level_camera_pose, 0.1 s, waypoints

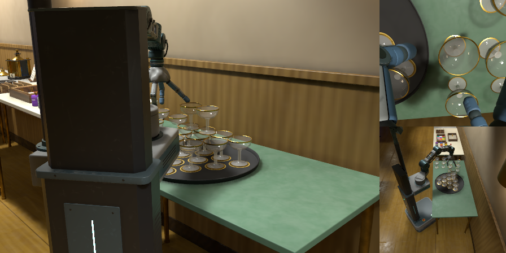R -140 344 1678, 0 100 -1, 16 1 99, 106, tips 0 -62 157, 126 0 136, 0 62 157, -126 0 136. Base. Camera 1227, 0 26 97, 100 2 0
R465586670500600499516501599106t500500500i500500500m500500500r500500500 B500500500

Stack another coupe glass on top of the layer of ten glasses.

R460593674500600500512500599106m500500501
